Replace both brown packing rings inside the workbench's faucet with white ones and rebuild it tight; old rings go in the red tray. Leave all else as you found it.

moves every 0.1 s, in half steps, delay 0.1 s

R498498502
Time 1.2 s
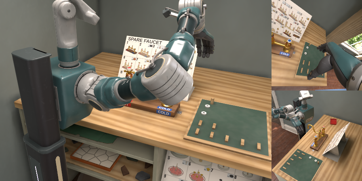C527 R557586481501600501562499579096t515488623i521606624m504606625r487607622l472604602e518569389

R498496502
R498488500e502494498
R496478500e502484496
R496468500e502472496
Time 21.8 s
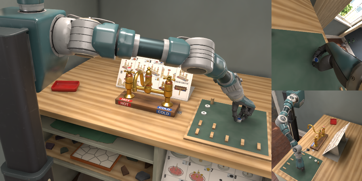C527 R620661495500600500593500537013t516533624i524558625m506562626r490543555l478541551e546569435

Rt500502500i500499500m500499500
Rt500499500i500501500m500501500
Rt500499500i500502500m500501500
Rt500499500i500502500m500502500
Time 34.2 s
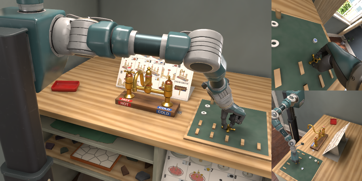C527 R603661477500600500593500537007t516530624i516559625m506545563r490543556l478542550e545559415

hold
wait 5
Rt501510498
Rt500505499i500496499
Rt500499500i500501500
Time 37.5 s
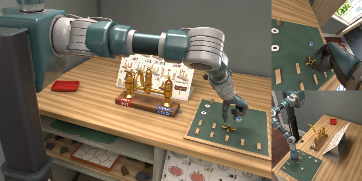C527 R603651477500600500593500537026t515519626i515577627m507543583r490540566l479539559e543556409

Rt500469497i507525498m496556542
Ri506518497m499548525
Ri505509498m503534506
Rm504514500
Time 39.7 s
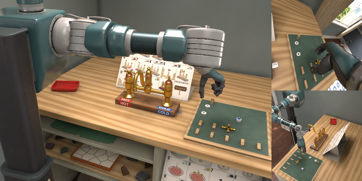C527 R577628495500600500593500537053t515515625i524584626m506581626r490540566l479539559e542554407

R416454558t500502500i500496500m500496500
R416456558t500499500i500500499m500499500
R413458559t501505499i500498499m500497499r500500499
R413462559t500501500i500498500m500499500r499500500
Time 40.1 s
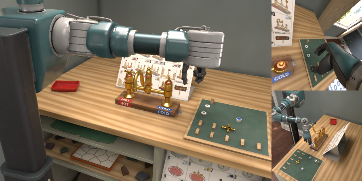C527 R559618508500600500593500537048t515516624i524579625m506578625r490540566l479539559e545557417

R414470557t500503500i500498500m500497500
R420488552t500499500m500501500r500500501
R433508543t500499500m500501500e507512565
R459530526m500501500
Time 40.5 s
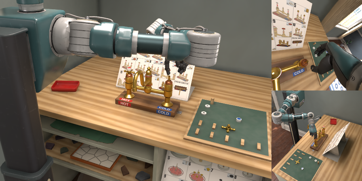C527 R543616519500600500593500537045t515517624i524577625m506577625r490540566l478539559e547561432

R485544508
R496550496
R498544496
R498530500
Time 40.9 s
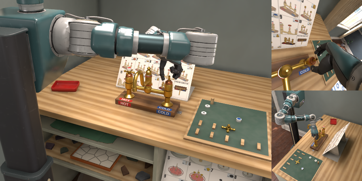C527 R541626520500600500593500537046t515517624i524577625m506577625r490540566l479539559e547563435

R496520500
hold
hold
R498498498
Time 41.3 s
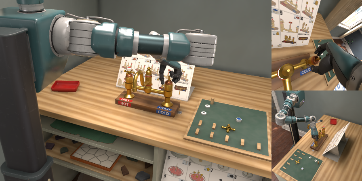C527 R541628521500600500593500537046t515517624i524577625m506577625r490540566l479539559e547564435

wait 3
Rt500505500i500496500m500495500
hold
Rt500505500i500495500m500495500
Rt500504500i500496500m500495500
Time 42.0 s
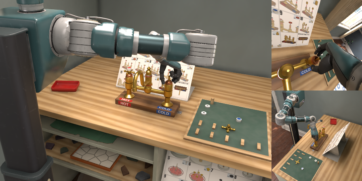C527 R541628521500600500593500537039t515520624i524574625m506574625r490540566l479539559e547564435

Rt500504500i500496500m500495500
Rt500504500i500496500m500495500
Rt500504500i500496500m500498500
Rt500499500i500496500m500500499
Ri500496500
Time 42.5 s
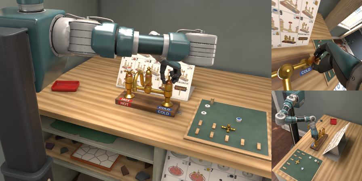C527 R541628521500600500593500537029t515524625i524568625m506569626r490540566l479539559e547564435

Rt500505499i500499500m500497499r500500499
Rt501511498i499499499m500495499r500500497l500501498
Rt501507499i499500500m500497500l501500497
Rt500506499i500499500r500500497l501500497
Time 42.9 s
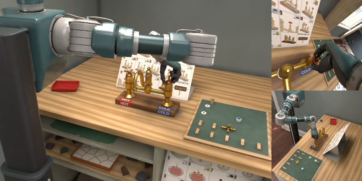C527 R541628521500600500593500537028t515525624i524567625m506568625r490540564l478539558e547564435

Rt500506499i500497500m500496500r500500497l501501498
Ri500497499m500496499r500500497l500501498
Rl500501498
Rr500501498
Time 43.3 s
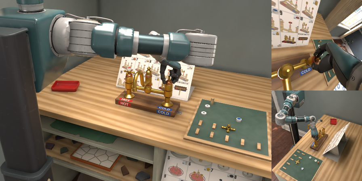C527 R541628521500600500593500537028t515525624i524567625m506568626r490540561l479540555e547564435

hold
R496496498l500500499
R496490498t500507499r500501499
R498484500
R498480500r499501499
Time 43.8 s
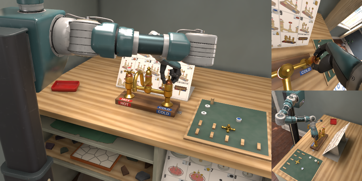C527 R541627520500600500593500537028t515525625i524567625m506568625r490541559l479540553e547563435

R498474500m500496498r499501499l500501499
R496462500t500508498
R498450498m500495498r500501499
R510444497t500509498r500501498l500500499
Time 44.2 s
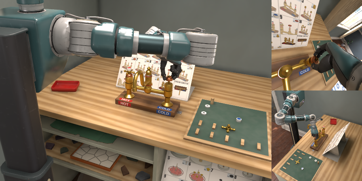C527 R541621521500600500593500537028t515525625i524567625m506568625r490542558l478541553e547562434

R532442497i499497499
R559458496
R583488495r500500499
R597516492
